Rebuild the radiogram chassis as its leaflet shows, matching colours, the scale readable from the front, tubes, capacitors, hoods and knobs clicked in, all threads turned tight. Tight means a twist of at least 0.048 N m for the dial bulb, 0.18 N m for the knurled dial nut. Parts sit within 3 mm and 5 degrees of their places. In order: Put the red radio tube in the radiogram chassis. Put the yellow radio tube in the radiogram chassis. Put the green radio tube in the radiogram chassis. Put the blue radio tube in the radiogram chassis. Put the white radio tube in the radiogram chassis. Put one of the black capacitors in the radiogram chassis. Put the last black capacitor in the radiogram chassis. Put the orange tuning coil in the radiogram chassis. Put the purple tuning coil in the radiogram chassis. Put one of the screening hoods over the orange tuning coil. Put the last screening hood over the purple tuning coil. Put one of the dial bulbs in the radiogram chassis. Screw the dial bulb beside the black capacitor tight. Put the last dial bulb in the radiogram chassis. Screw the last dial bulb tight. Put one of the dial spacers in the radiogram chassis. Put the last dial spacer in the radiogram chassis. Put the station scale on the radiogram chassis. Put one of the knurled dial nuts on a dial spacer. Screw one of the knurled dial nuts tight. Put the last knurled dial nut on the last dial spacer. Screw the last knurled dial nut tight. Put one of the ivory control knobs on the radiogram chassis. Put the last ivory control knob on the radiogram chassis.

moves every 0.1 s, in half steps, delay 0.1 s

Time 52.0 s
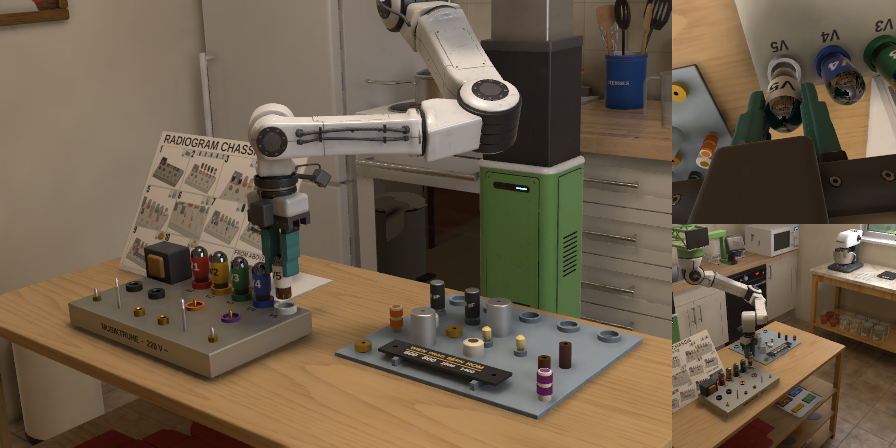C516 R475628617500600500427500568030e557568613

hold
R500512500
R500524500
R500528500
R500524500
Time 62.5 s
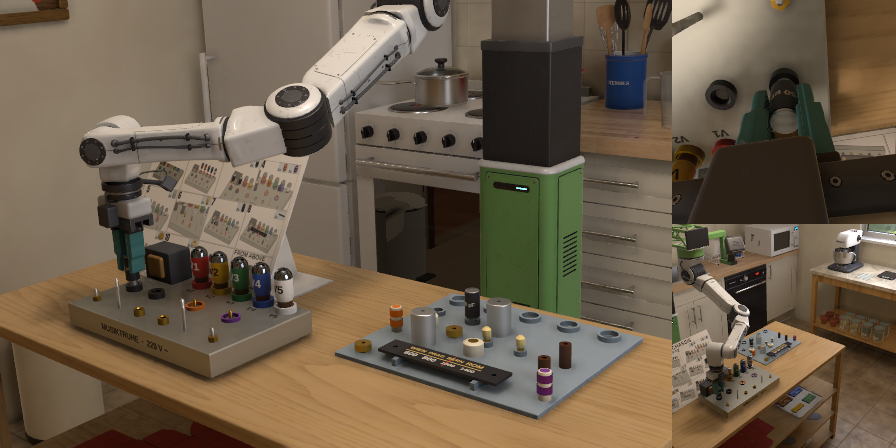C516 R405636654500600500427500568024e484570630

R504538500
R504532500
hold
R502522498
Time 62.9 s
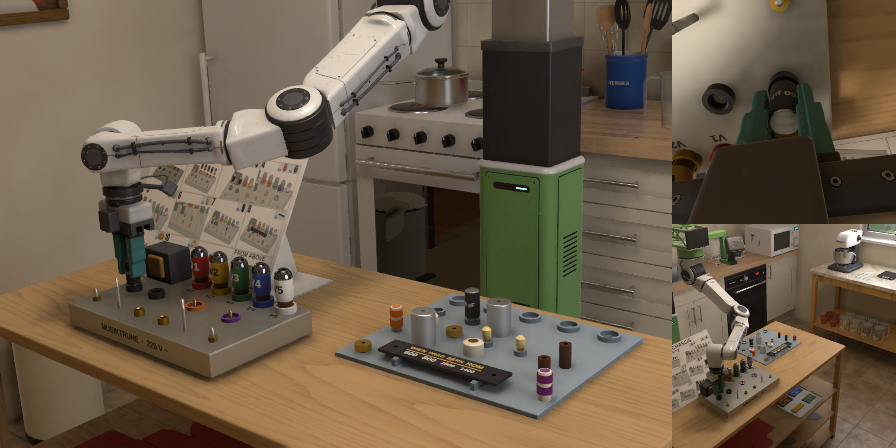C516 R405637654500600500427500568024e484570630

R502512498
R500504498
R500498498
hold
hold
R500502500
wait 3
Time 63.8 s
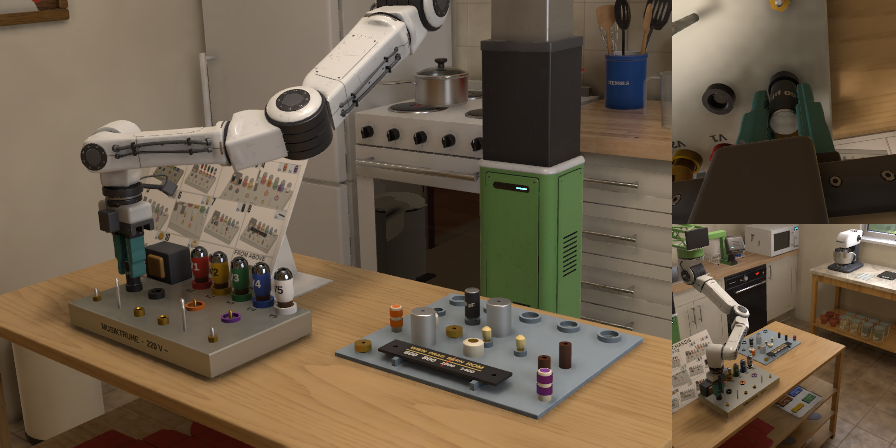C516 R405637654500600501427500568024e484571630

R500500498500500500510
R500498498
hold
R500496498
hold
R500498500
R500478500
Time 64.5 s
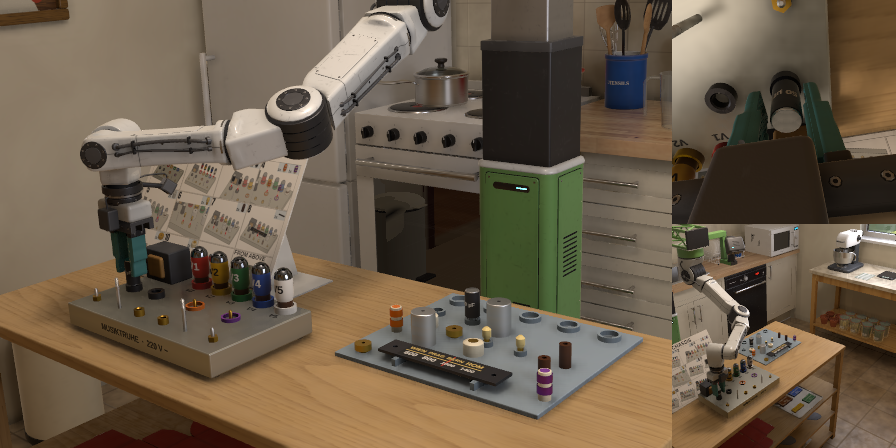C516 R405637653500600500427500568034e484570630

R502456500
R510448497
R524454496500500500506
R555462488500502500500
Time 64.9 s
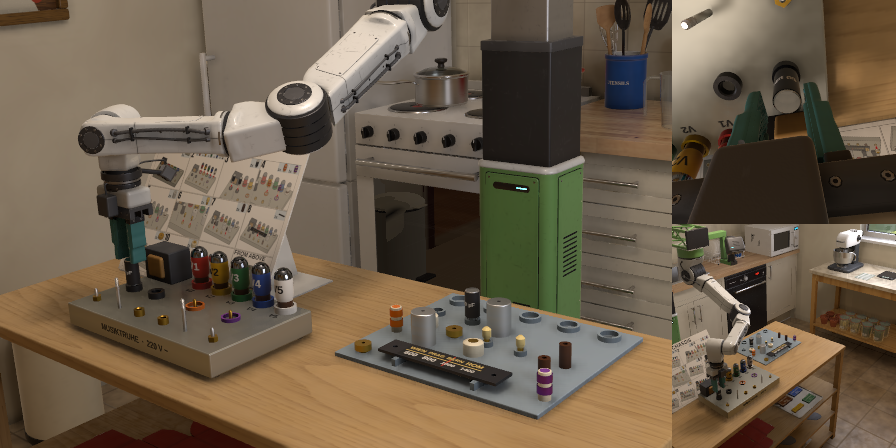C516 R407628653500600500427500568034e486567627

R589468478e575496449
R612478471500504498500e599500443
R624484470500504498500e611506451
R630490469500504498500e620512460
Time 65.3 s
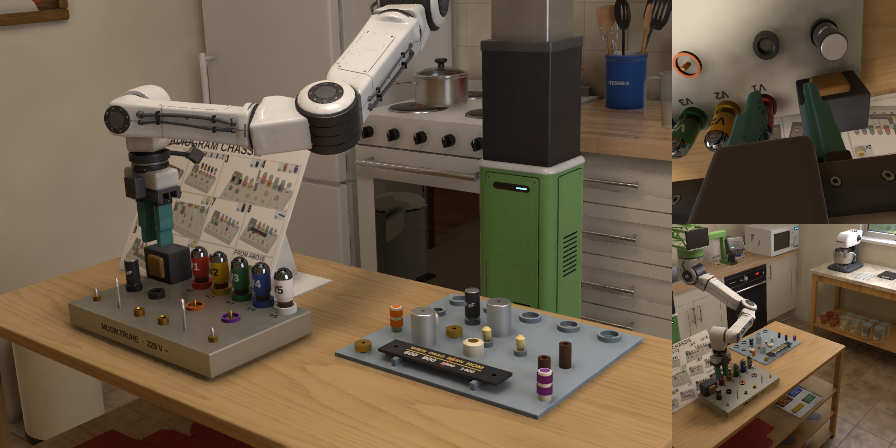C516 R425622648500600500428500570034e505568617

R630492469500504500500e626508468
R630498469500504498500e631504473
R630500469502504498500e631500483
R630502469502504498500e636498493
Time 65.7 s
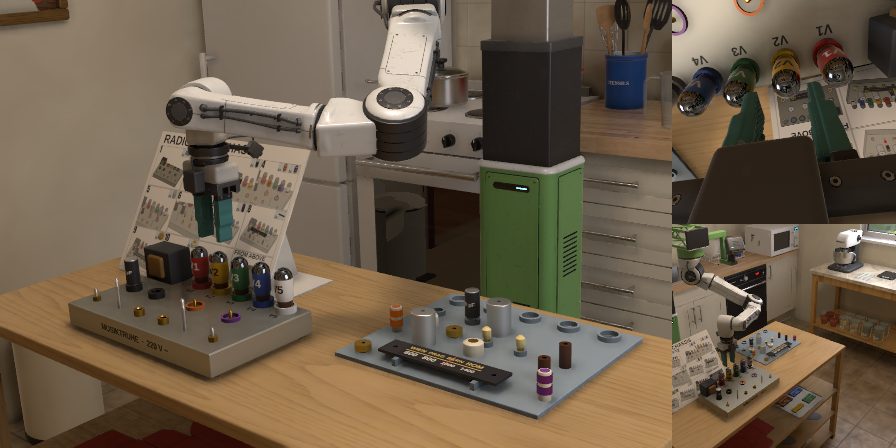C516 R455620641499600500431500572040e532570611

R630502469500504498500e638492503
R630504467500504498500e641486513
R630506467500504498500e644482525
R630510467500504498500e645476537
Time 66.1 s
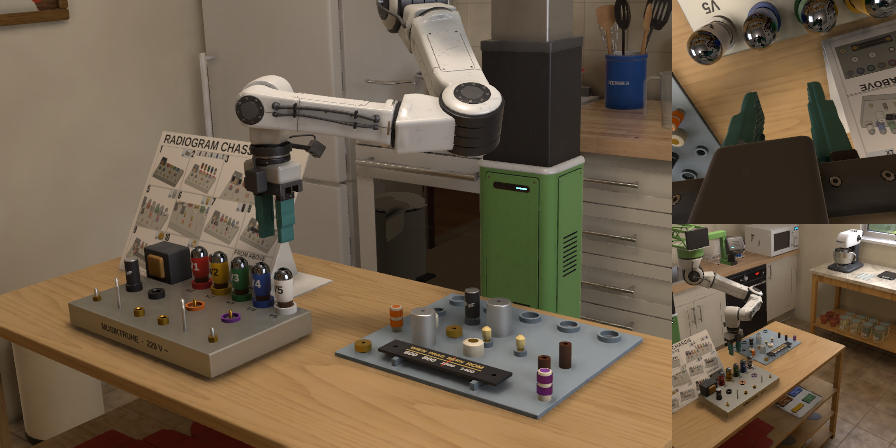C516 R482620634500600500433500574040e562568614

R628510470500504498500e643472549
R628512468500504500500e640464561
R628514470502504500500
R628516470502504498500
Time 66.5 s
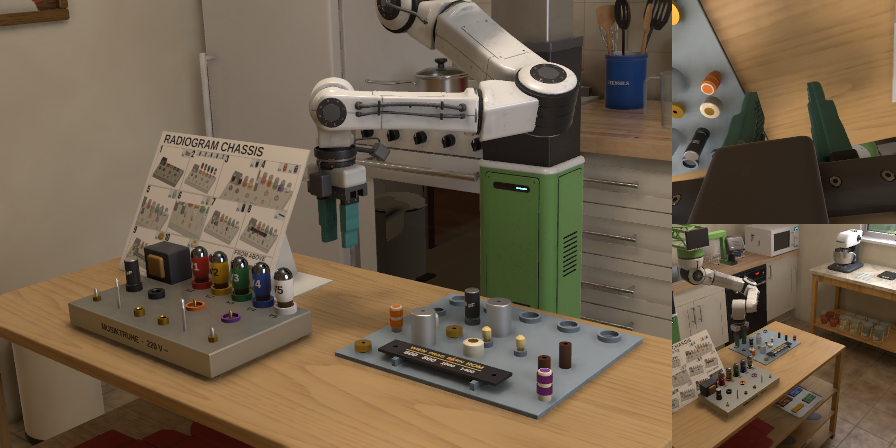C516 R505622629499600500435500576040e591561627

R626520470500504498500
R626524468500504500500
R624528468500504500500
R618538470500504498500
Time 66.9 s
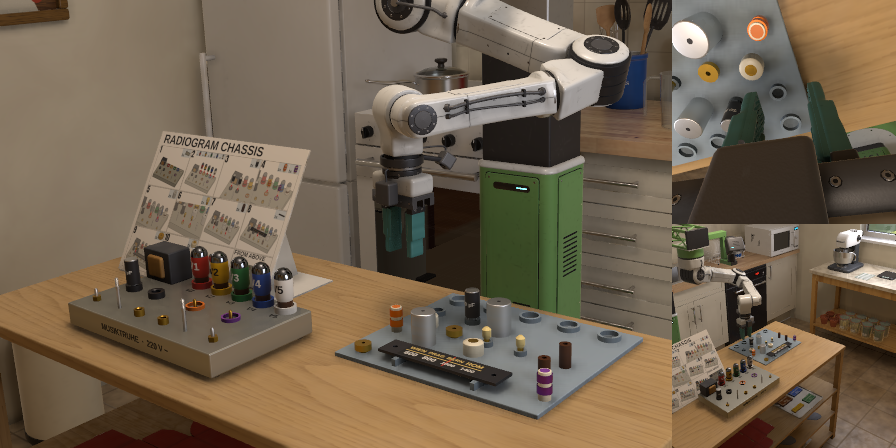C516 R531626622499600500437499577040e612554646

R605544475500504498500
R575546483
R543544489
R518530495
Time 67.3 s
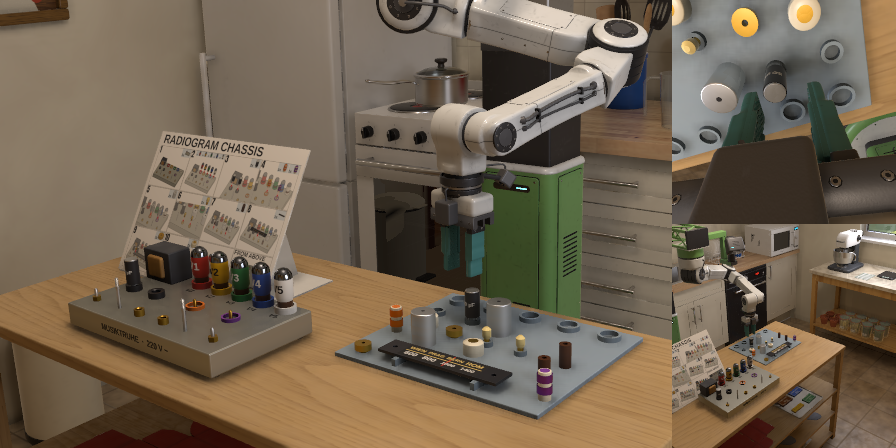C516 R550634618500600500438500579040e619553657

hold
hold
hold
R500520502
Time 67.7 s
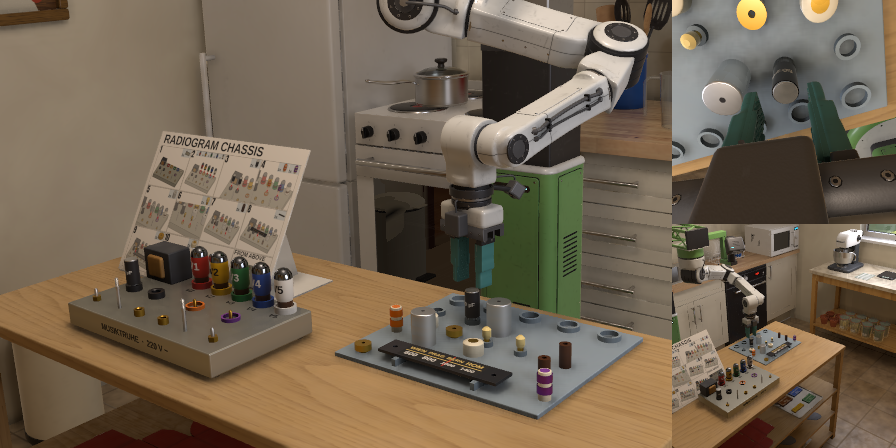C516 R552636617500600500438500579040e619553658

R502538502e496510498
R502550502
R500546500498502500478
R498532500
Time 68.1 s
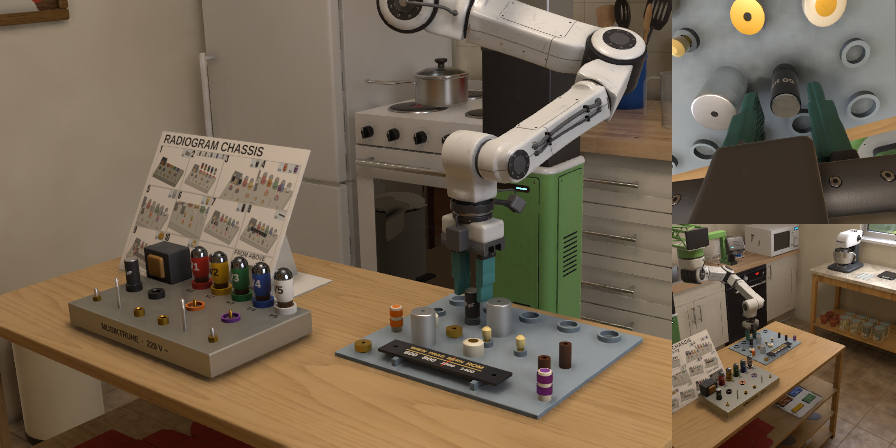C516 R552646617500600500439500579040e617557658

R498514500500500500500
hold
hold
hold
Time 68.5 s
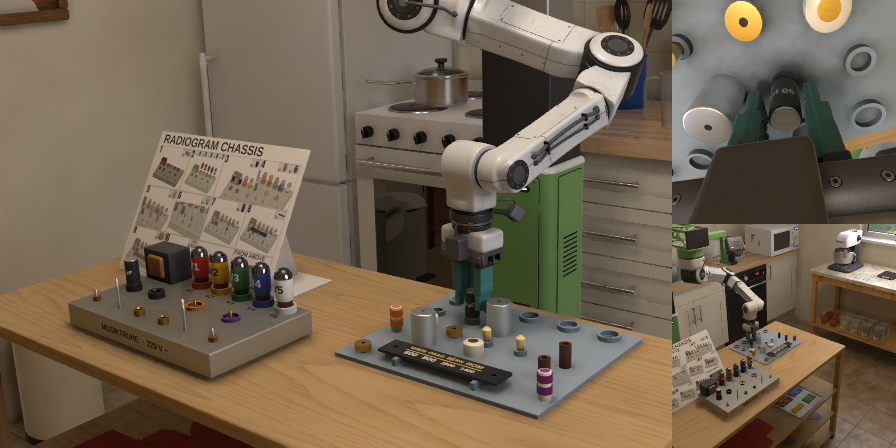C516 R552646617500600500439500579025e617558658

hold
hold
hold
R498480500500500500490
R492456503
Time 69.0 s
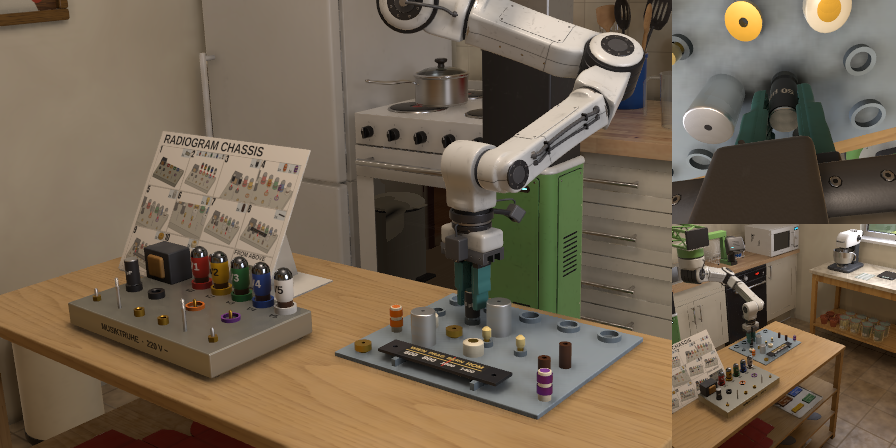C516 R551645617500600500439500579024e617558658

R466438506
R435434512
R407436516
R391444521
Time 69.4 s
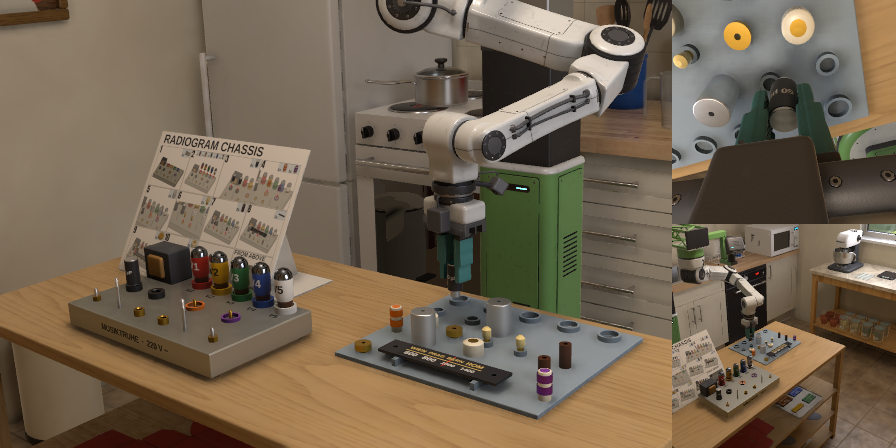C516 R537630620501600500439500579024e614555650

R381452524
R379458524
R377464522e404520404
R377468522e390516407
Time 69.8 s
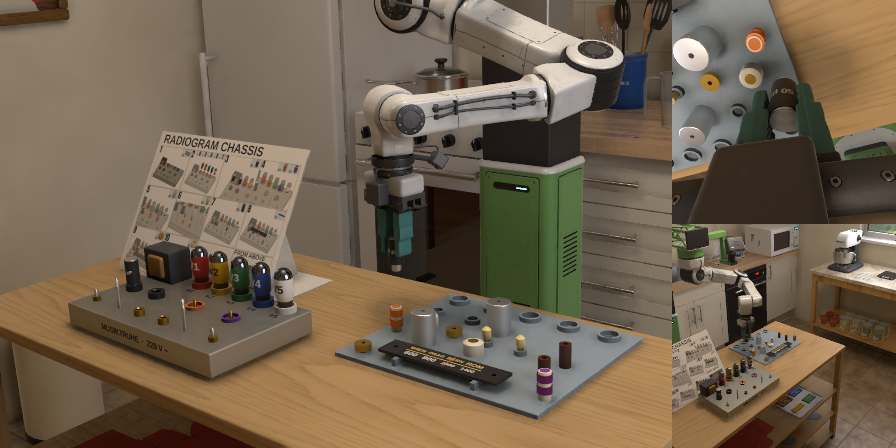C516 R515622624501600500439501579024e597559630

R375472524e378516414
R375474524500502502500e371514426
R373478524e366512437
R373480522e360506447
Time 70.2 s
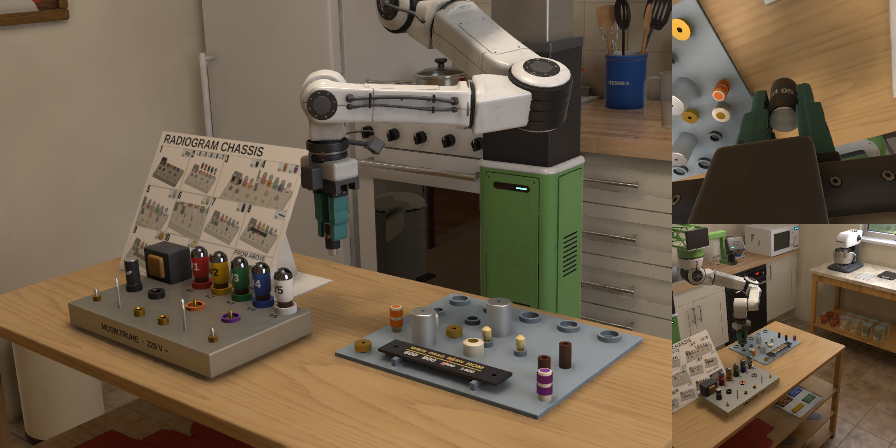C516 R489616629500600500439500580024e570562614

R373486524e357504459
R373488524e358500471
R373492524e361496483
R373496524e363494495
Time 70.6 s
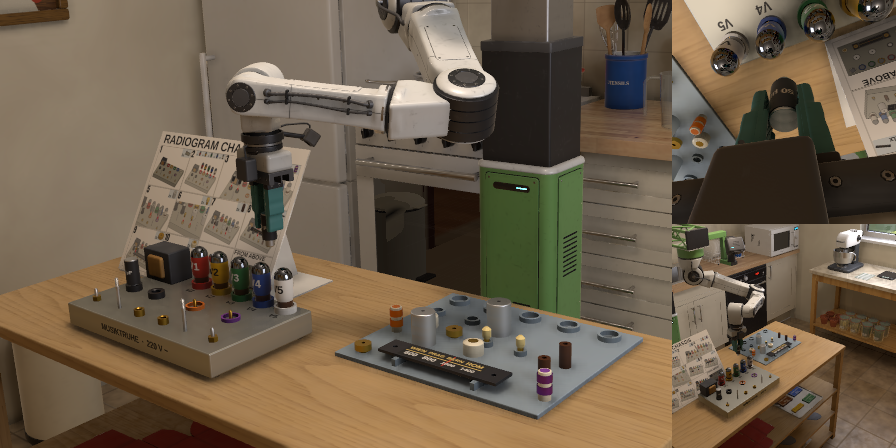C516 R463613634501600500439500580024e541563608

R373504524e368494505
R373512522e373494514
R373522522e377494524
R377534522e386496532
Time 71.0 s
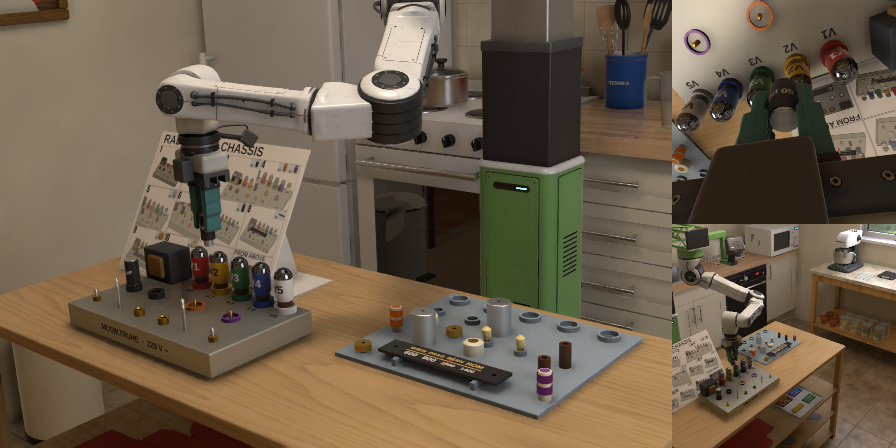C516 R433616640501600500439500580024e514562611

R393554519
R413568514
R446568506
R476558502
